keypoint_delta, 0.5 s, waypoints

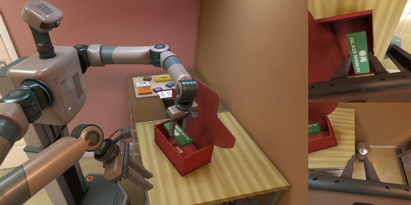R -30 594 417, 61 79 2, 4 0 -100, 30. L 99 664 732, -8 98 16, -88 0 -48, 59. Base. Camera 1745, -1 56 83, 100 2 0

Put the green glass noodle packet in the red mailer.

R500500500501500501501500501 L503595500504501502497501497 B500500500
